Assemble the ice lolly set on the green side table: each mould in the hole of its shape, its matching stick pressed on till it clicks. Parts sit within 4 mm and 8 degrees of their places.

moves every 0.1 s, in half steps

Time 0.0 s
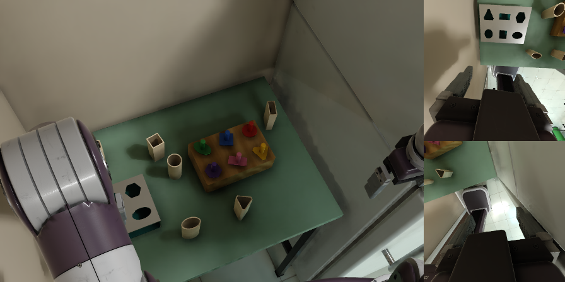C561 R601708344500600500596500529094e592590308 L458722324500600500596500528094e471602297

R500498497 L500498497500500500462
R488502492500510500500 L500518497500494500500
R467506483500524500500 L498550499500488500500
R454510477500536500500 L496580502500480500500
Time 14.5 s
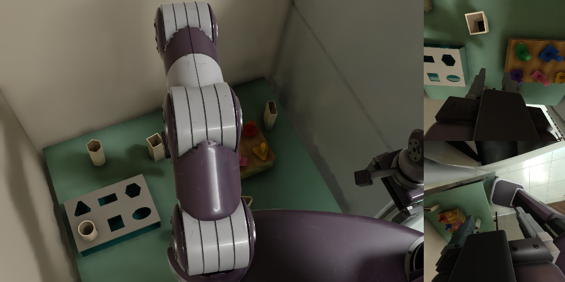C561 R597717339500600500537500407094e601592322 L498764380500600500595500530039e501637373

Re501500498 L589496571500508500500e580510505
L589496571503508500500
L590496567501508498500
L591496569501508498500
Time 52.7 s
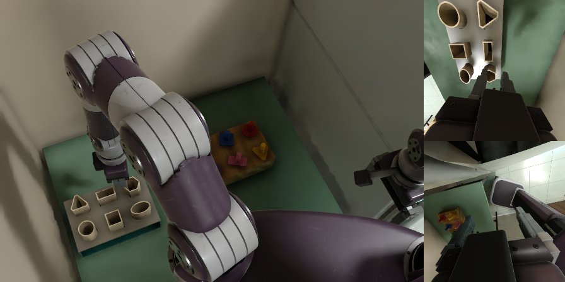C561 R597717339500600500537500407094e601592322 L463763369499600500479499598032e472638356

L601492552500522500500
L601494552500522500500
L602494553501522498500
L603494551501522498500
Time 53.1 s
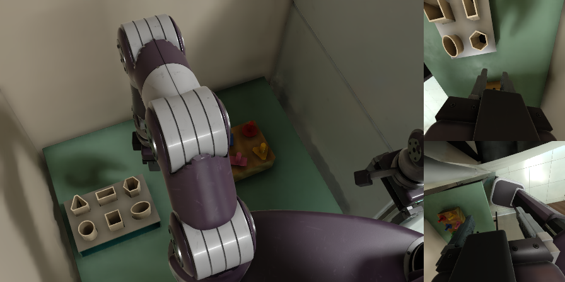C561 R597717339500600500537500407094e601592322 L483763380499600501495499600032e489637364

L602494550500522497500
L601494552500522497500
L601494552501522498500
L601494552501524498500
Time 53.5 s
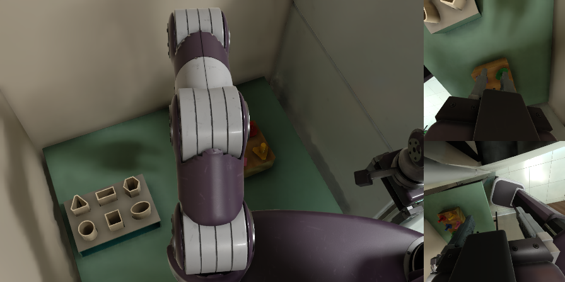C561 R597717339500600500537500407094e601592322 L504762391499600500511500599032e506637370

L601494552501524498500
L601494552501522498500
L599494553501522498500
L598496552500522497500
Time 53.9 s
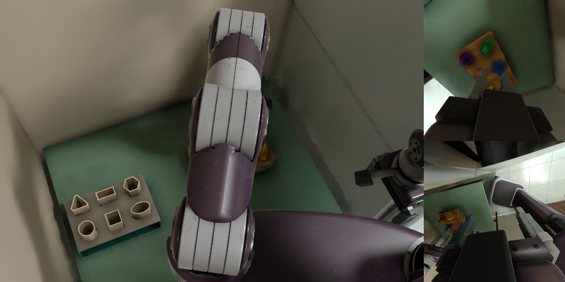C561 R597717339500600500537500407094e601592322 L525761402499600500527500596032e521640372

L593500548500520497500
L575508538501518498500
L553516527501514498500
L528514513501508498500
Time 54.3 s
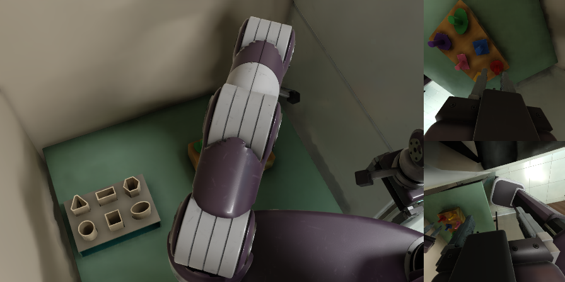C561 R597717339500600500537500407094e601592322 L541763410499600500539500592032e530647373

hold
hold
hold
hold
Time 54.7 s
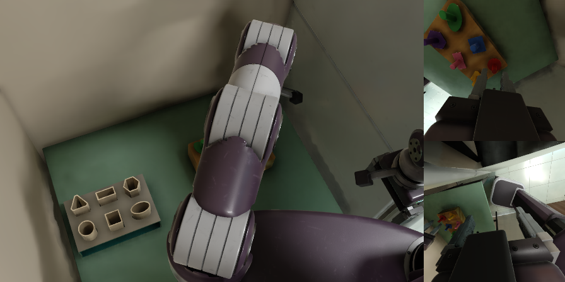C561 R597717339500600500537500407094e601592322 L542764411500600500540500592032e531648373

L500524500
L500548500
L498554499
L498542499
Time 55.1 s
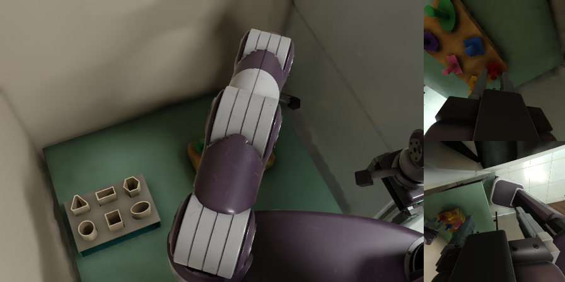C561 R597717339500600500537500407094e601592322 L542771411500600500540500592032e531656374

L500524497
hold
hold
L498498499500500500468
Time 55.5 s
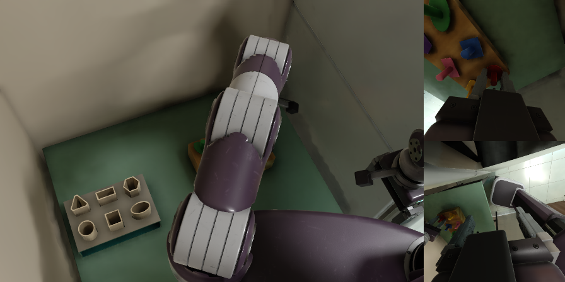C561 R597717339500600500537500407094e601592322 L542775411500600500540500592032e531658374

hold
L500498500
hold
L500494497
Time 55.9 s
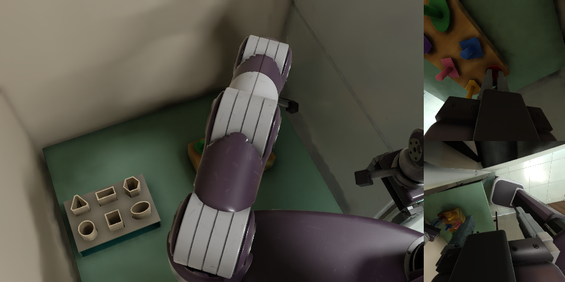C561 R597717339500600500537500407094e601592322 L542775411500600500540500592012e531659375

L500478497501498498500
L500458497501496498500
L498440499500492500500
L497426497499488502500
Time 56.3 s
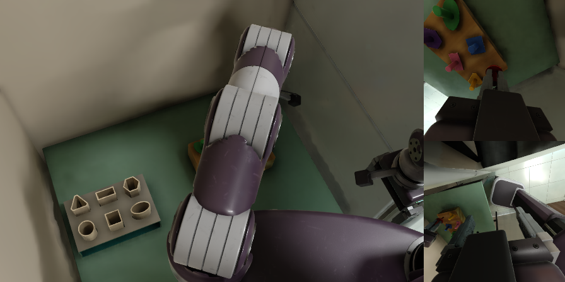C561 R597717339500600500537500407094e601592322 L542765411500600501536499593012e531651374

L489410491499484502500
L476404479500482500500
L452418461498480499500
L430442446497480500500
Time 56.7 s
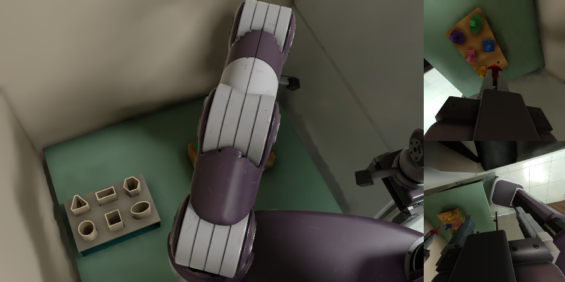C561 R597717339500600500537500407094e601592322 L535748406501600501524498597012e527633369

L417468434497480500500
L409488431499480502500
L408498429499480502500
L409500428497480503500
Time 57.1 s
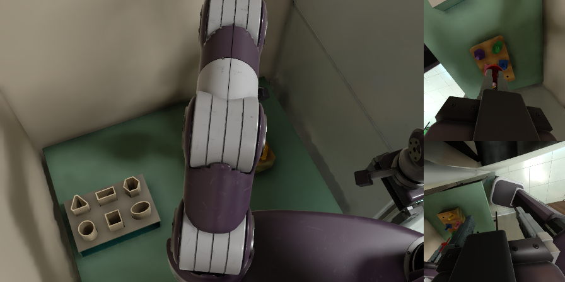C561 R597717339500600500537500407094e601592322 L516745392501600501509499600012e515624364

L411500429497480503500
L411498429499480502500
L408498429499482502500
L409500428499482502500
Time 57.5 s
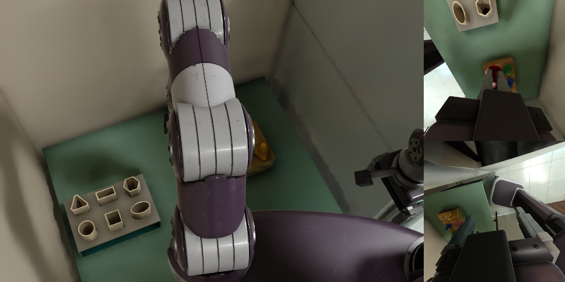C561 R597717339500600500537500407094e601592322 L497745378500600501496499600012e502620360

L409500428499480502500
L409498431499480502500
L411500429497480500500
L411500429499480502500
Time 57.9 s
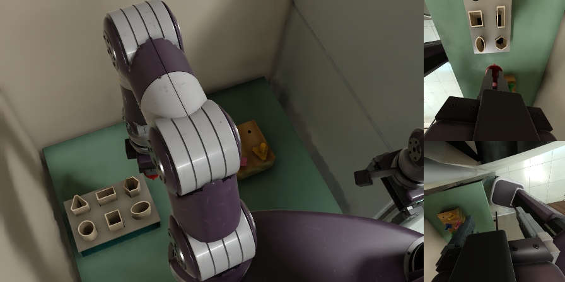C561 R597717339500600500537500407094e601592322 L478745364500600500481500598012e486619353

L408498429499480502500
L408498429500480500500
L409498431500480500500
L411498432500482500500
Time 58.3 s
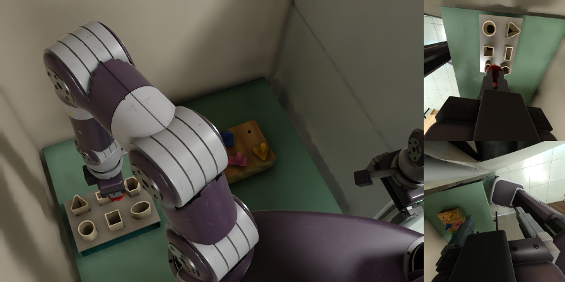C561 R597717339500600500537500407094e601592322 L459745350501600501467499595012e470619342

L412502430499482502500
L417508434499482502500
L441518449499486502500
L465524470499490502500
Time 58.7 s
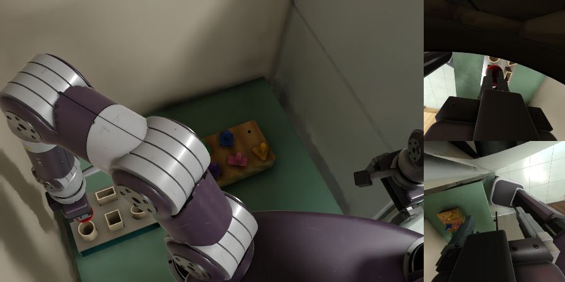C561 R597717339500600500537500407094e601592322 L444748339501600501457500590012e459622330

L486518485499494502500
hold
hold
hold
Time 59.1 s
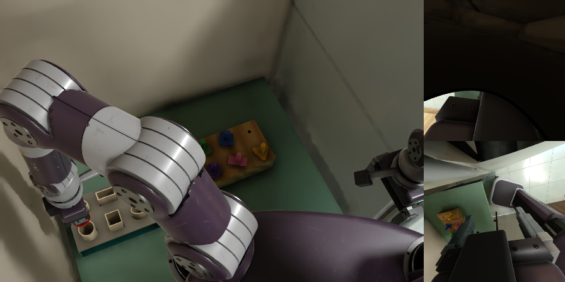C561 R597717339500600500537500407094e601592322 L443750338500600500455500590012e457624330

L500520500
L500540500
L503548500
L503544500
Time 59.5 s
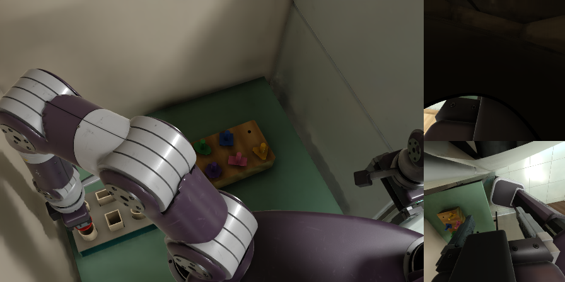C561 R597717339500600500537500407094e601592322 L443758338500600500456500590012e454630331

L501536498
L501526496e496528499
Re499500502 L498522499e504524495
L497522500e504524498
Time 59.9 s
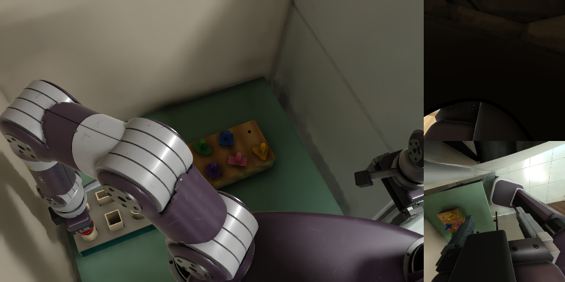C561 R597717339500600500537500407094e601592322 L442763338500600500456500590012e453637331

Re498498506 L499522502e503524500
L502522501500500503510
L500514500500500503504
hold
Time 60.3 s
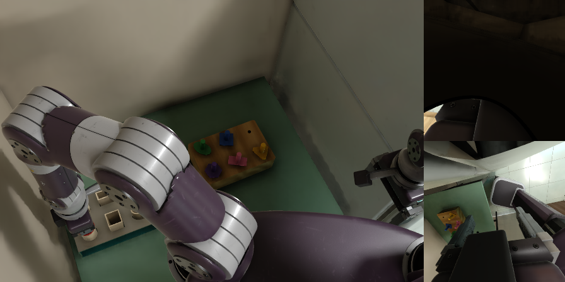C561 R597717339500600500537500407094e601592322 L442767338500600500455500589016e453641331

L501504498
L504512498500500500500
Re499500502 L503518500e504522498
L503520500e504522495
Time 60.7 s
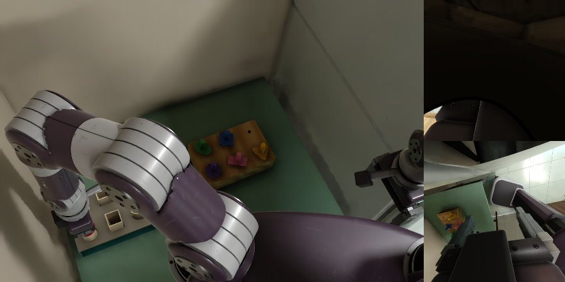C561 R597717339500600500537500407094e600592322 L442769338500600500455500589016e453643331

Le501514498
hold
hold
L503492500500500500508
L503470500
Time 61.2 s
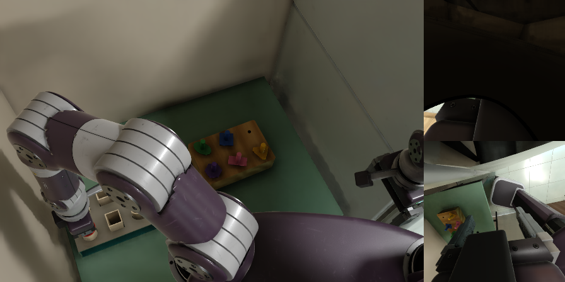C561 R597717339500600500537500407094e601592322 L442769338500600500455500589018e454643331

L500446500
L510434501500502500500
L540444518500512500500
L571462537498524499500
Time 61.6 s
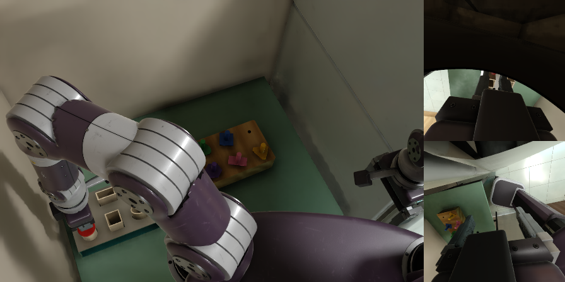C561 R597717339500600500537500407094e601592322 L445758339499600501458499591024e459632331

Re499500502 L590482548498532499500e563480543
Re497500503 L599496553500532500508e577496539
Re499500504 L602502553501532498500e584504537
Re499500504 L603502551500532497500e584506535
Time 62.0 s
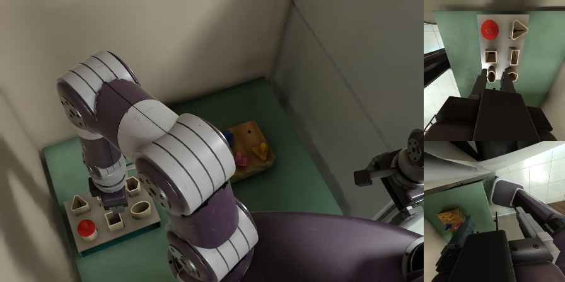C561 R597717339500600500537500407094e600592323 L465756350499600500480500598032e474630340

Re499500504 L602502550500532497500e582506533
L601504552501532498500e579506536
Re499500504 L601504554501532498500e579506536
L601504554500532500500e581508532
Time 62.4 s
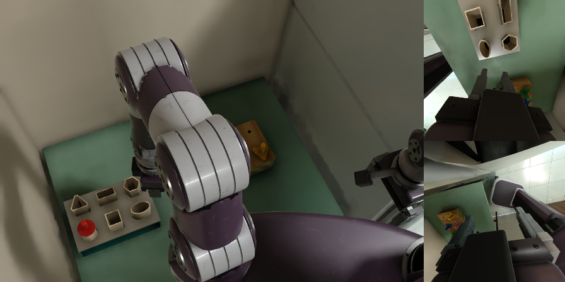C561 R597717339500600500537500407094e600591323 L485757361500600500503500600032e491631348

L601502554500532500500
L602502553501534498500
L602502550503534497500
L601504552501532496500
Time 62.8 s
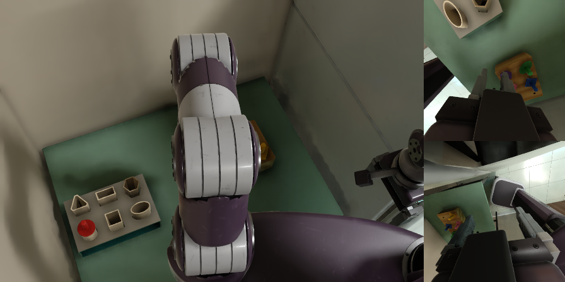C561 R597717339500600500537500407094e600591323 L506758372499600500527500596032e508633354

L602504553500532497500
L602502553500532497500
L601502552501532498500
L601504552501532498500
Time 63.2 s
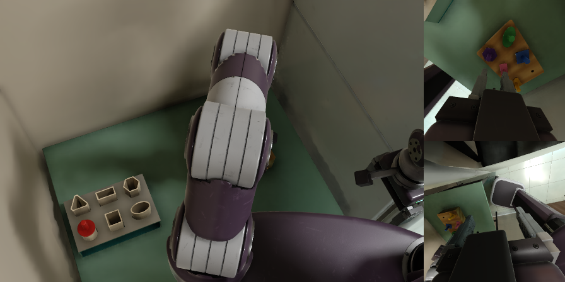C561 R597717339500600500537500407094e600591323 L527759384499600500548501588032e522637358

L599506550500532497500
L593508548500530497500
L575516538503526497500
L552520526503520497500
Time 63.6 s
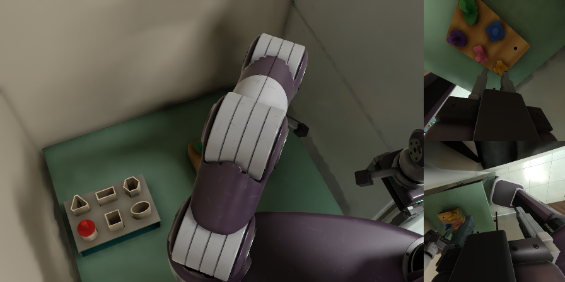C561 R597717339500600500537500407094e600591323 L546761394499600500565501576032e533643361

L526514512
L510504503501504498500
hold
hold
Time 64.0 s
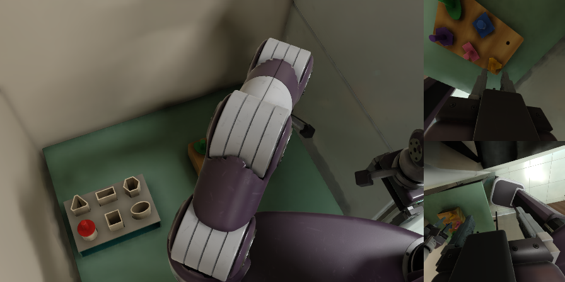C561 R597717339500600500537500407094e600591323 L549763395500600501569500572032e535646362

hold
hold
L497500497
hold
L498498499
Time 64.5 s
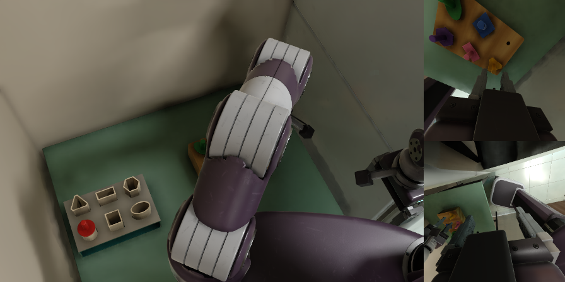C561 R597717339500600500537500407094e600591323 L549764395500600501569499572032e535646362

hold
hold
hold
Re497496521 L498524499
L500548497
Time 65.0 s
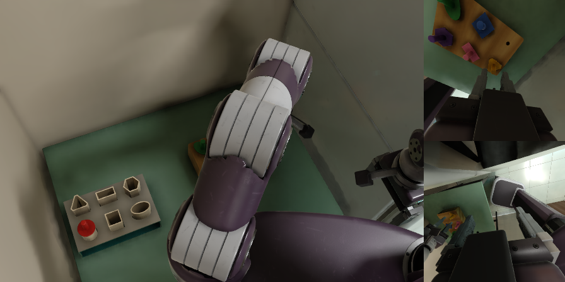C561 R597717339500600500537500407094e600591324 L549765395500600501569500572032e535647363

L498554499
L498544499500500500500
L500522500
L500506497
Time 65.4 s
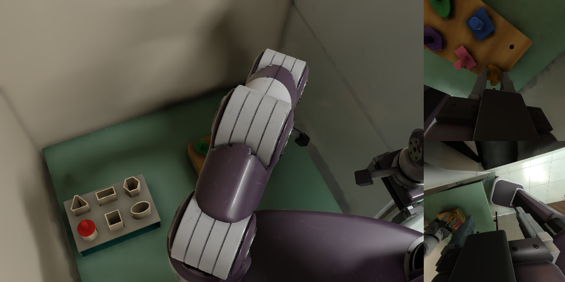C561 R597717339500600500537500407094e600591326 L549774396500600500569500572032e536656364

L500500497
L500500497500500500468
hold
hold
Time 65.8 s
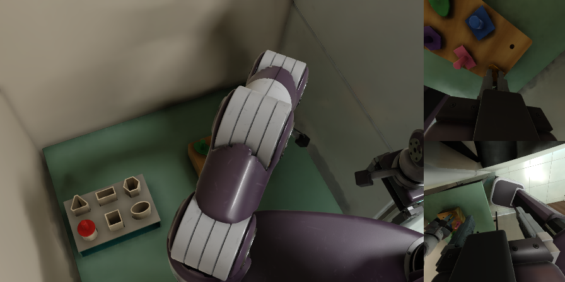C561 R597717339500600500537500407094e600591326 L549775395500600500569500572012e536656364

hold
L498494499
L500478497500498500500
L500458497500494500500
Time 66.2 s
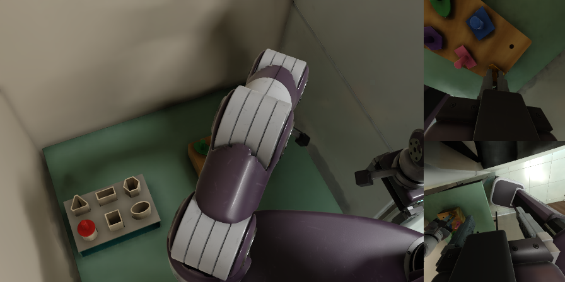C561 R597717339500600500537500407094e600591326 L549774395500600500569500572012e536654364

L500440497500488500500
L497426497500482500500
L487412494500478500500
L471404488500476500500
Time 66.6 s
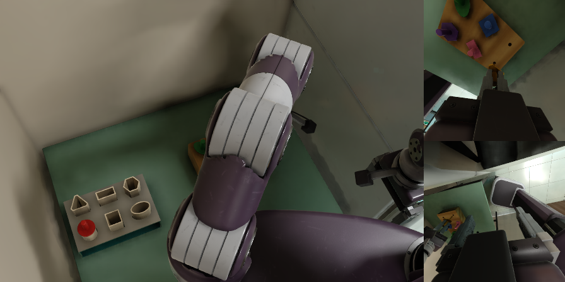C561 R597717339500600500537500407094e600591326 L548758395500600501560499580012e534641361

L446418477497474500500
L421442467497472500500
L405470463499472502500
L398488460499474502500
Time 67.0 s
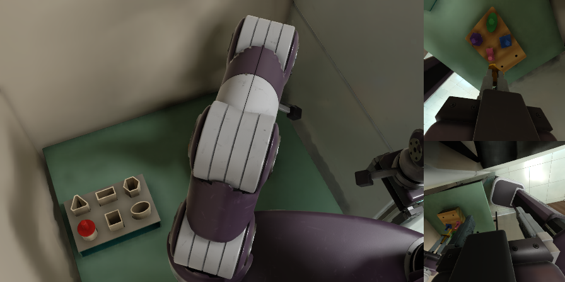C561 R597717339500600500537500407094e600591326 L533745390501600501543499590012e524627356

L396498459499474502500
L396500459499472502500
L396500459499472502500
L394498457499472502500
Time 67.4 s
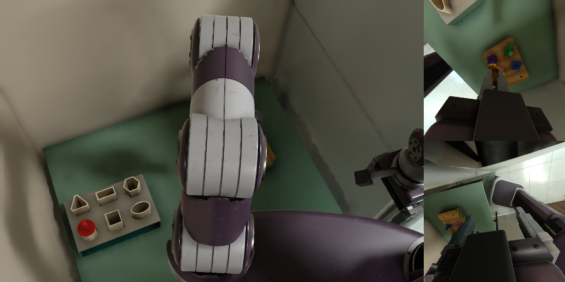C561 R597717339500600500537500407094e600591326 L514745383501600501527499596012e511624353

L394498457500474503500
L396500459499474504500
L396500459497472503500
L396500459499472502500
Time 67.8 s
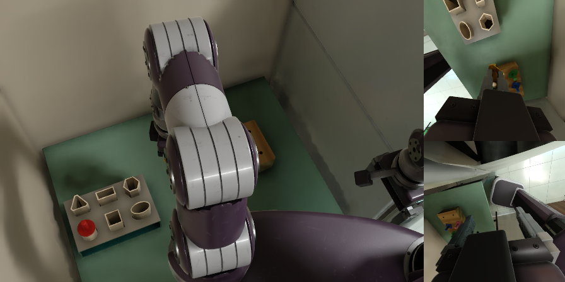C561 R597717339500600500537500407094e600591326 L490745374501600500505499600012e496622349

L396500459499474502500
L396500456500474503500
L396498456499472504500
Re499500502 L396498459497472503500e443510465
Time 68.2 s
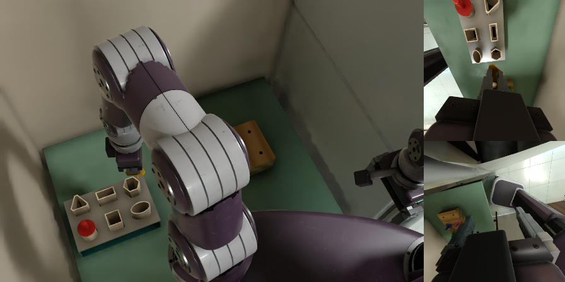C561 R597717339500600500537500407094e600591326 L468745365501600501486499599012e482623343

L395498460499474502500
L396500459499474502500
L399502458499474502500
L406506462497474503500
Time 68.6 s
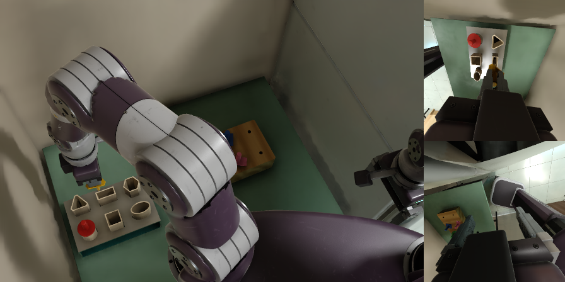C561 R597717339500600500537500407094e600591326 L449745358501600501469500595012e470626336

L431516473499480504500
L459526483500486503500
L482518493
hold
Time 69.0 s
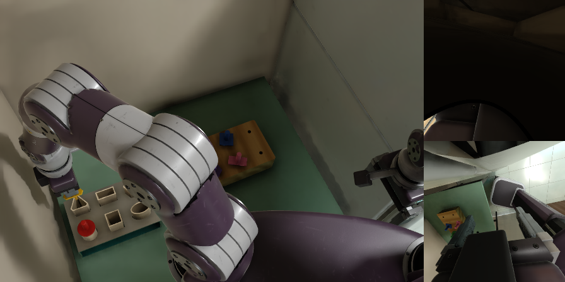C561 R597717339500600500537500407094e600591326 L435750353500600500457500590012e463631334

hold
hold
hold
L501500498
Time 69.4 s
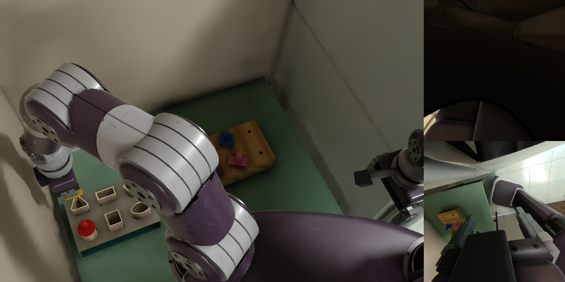C561 R597717339500600500537500407094e600591326 L436750353500600500457499590012e463631334

L501510498
L501530498
L503542500
L506546500
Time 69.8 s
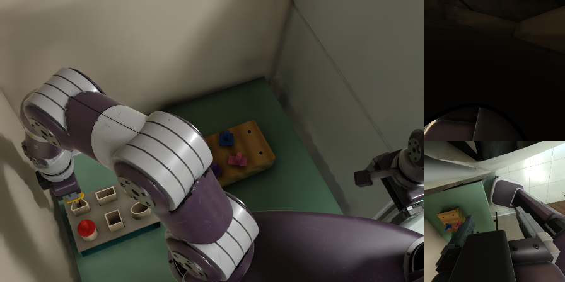C561 R597717339500600500537500407094e600591326 L436755353500600500457500590012e461635335

L504540498
L501530496
L498522496
L497520500
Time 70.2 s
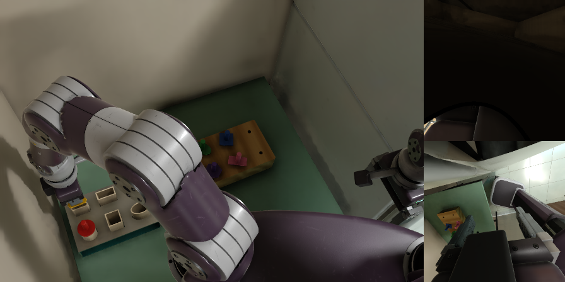C561 R597717339500600500537500407094e600591326 L436762353500600500457500590012e459641336

L499524502
L502522501
L502518501500500500510
L502510501500500500504
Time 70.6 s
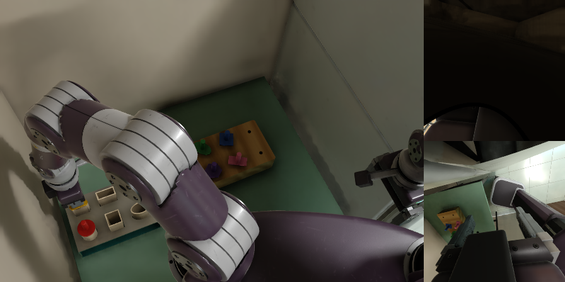C561 R597717339500600500537500407094e600591326 L436766353500600500457500590012e459645337

hold
L501498498
L503502497
L503508497
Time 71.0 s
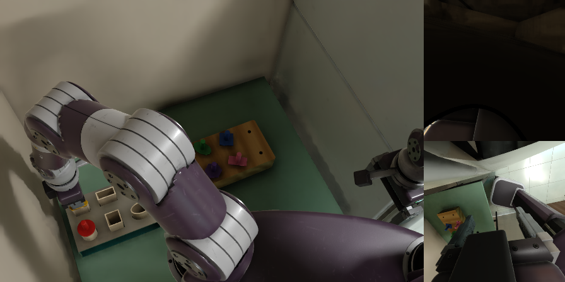C561 R597717339500600500537500407094e600591326 L436767353500600500457500590016e458646337

L501514498
L500516500
L500516500
hold
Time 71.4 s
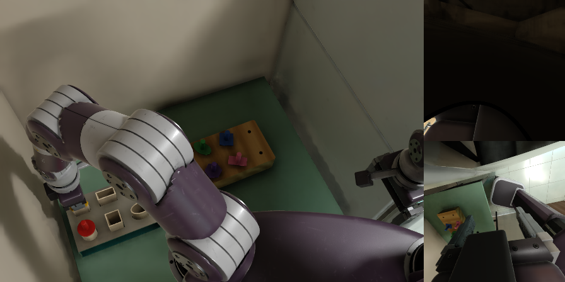C561 R597717339500600500537500407094e600591326 L436769353500600500457500590016e458648337

hold
hold
L500492500500500500508
L500470500
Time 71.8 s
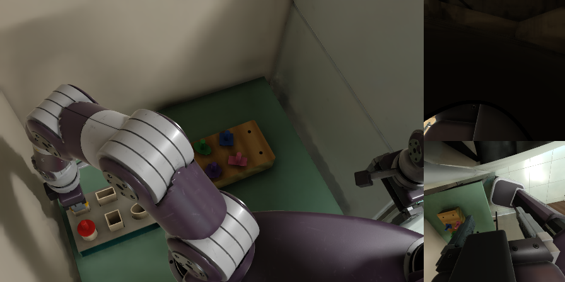C561 R597717339500600500537500407094e600591326 L436768353500600500457500590024e458647337

L500446500
L510434501502502501500
L543444511500510500500
L577462524500518500500
